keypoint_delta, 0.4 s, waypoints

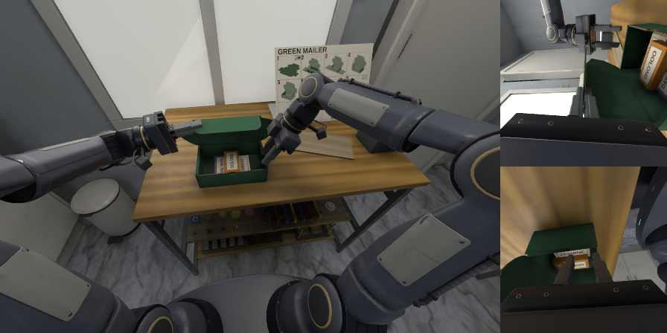R 47 391 396, -49 87 -5, 6 -2 -100, 32. L -143 299 421, 93 -4 35, -2 99 16, 2. Base. Camera 485, 0 74 67, 100 0 0

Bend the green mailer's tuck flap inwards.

R499521501496497497502499498 L500510502500493501502487491
